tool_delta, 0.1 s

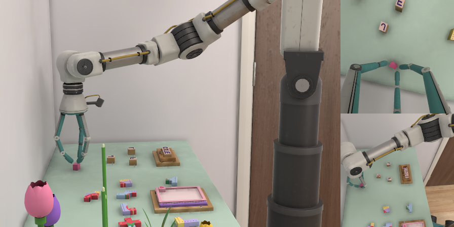R -290 427 1411, 0 100 0, -13 0 -99, 30, tips 0 -38 199, 11 7 199, -11 7 200. Base. Camera 466, 0 20 98, 100 0 0

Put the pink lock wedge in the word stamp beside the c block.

R499500506500500501499t500500500i500500500m501500500 B500500500
